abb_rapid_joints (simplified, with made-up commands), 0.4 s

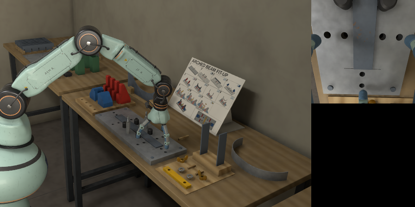R joints 26 40 83 12 55 -5, 508 -217 922, 0 14 -99, 88 -47 -7, 140, tips 0 -78 146, 67 39 147, -68 39 147. Torso joints 282. Base. Camera -334 -1382 1706, 53 75 -40, 82 -57 4
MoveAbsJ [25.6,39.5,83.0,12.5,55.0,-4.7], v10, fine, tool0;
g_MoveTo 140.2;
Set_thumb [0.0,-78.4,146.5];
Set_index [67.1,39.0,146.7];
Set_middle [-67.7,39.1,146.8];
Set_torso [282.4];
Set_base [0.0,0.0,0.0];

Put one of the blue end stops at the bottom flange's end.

MoveAbsJ [19.4,32.7,88.9,7.5,55.5,-13.1], v200, fine, tool0;
g_MoveTo 105.4;
Set_thumb [0.0,-63.9,146.5];
Set_index [49.9,28.8,146.7];
Set_middle [-50.5,28.9,146.7];
